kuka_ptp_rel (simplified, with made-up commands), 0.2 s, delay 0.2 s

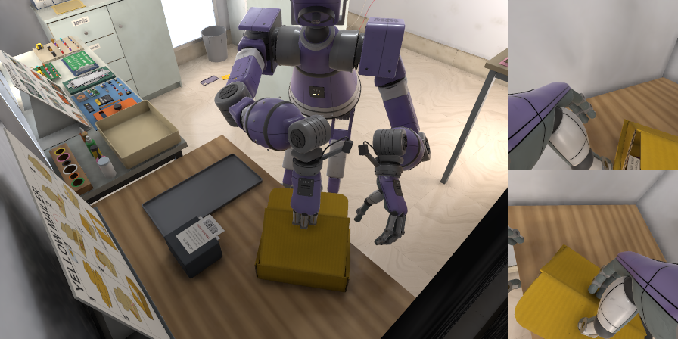R joints 114 -1 -69 63 63 -97 53, 566 92 185, -37 -3 -93, 92 9 -37, 40, tips 15 20 124, 21 74 125, 4 75 125, -13 75 122. L joints 46 28 -5 126 13 -89 74, 552 236 136, 44 -39 -81, -71 -71 -5, 64, tips 16 -7 124, 21 -86 125, 4 -86 125, -13 -87 122. Torso joints 390. Base. Camera 1105 178 883, -65 -27 -71, -31 95 -8

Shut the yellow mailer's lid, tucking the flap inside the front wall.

R: GRIP(39.4)
L: PTP_REL {A1 5.25, A2 2.52, A3 -2.47, A4 -7.50, A5 9.51, A6 1.84, A7 -11.29}
L: GRIP(64.1)
